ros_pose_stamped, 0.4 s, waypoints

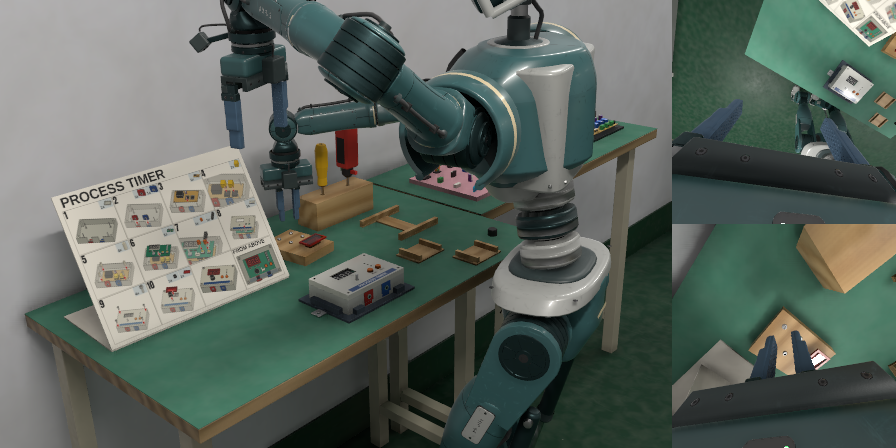R 596 -141 72, 0 0 -100, -72 -69 0, 22. L 321 345 438, 0 0 -100, 0 -100 0, 110. Base. Camera -424 1418 818, 46 -80 -38, -87 -48 -4
right_pose: {position: {x: 0.5964, y: -0.1414, z: 0.0722}, orientation: {x: -0.921, y: 0.391, z: 0.000, w: 0.001}}
right_gripper: {position: 0.0215}
left_pose: {position: {x: 0.3213, y: 0.3447, z: 0.4381}, orientation: {x: 1.000, y: 0.000, z: 0.000, w: 0.000}}
left_gripper: {position: 0.1100}
base: {forward: 0.0000, left: 0.0000, turn_left: 0.000}

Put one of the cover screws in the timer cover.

right_pose: {position: {x: 0.5978, y: -0.1455, z: 0.0348}, orientation: {x: -0.921, y: 0.390, z: 0.000, w: 0.001}}
left_pose: {position: {x: 0.3214, y: 0.3446, z: 0.4384}, orientation: {x: 1.000, y: 0.000, z: 0.000, w: 0.000}}
base: {forward: -0.0001, left: 0.0002, turn_left: 0.000}
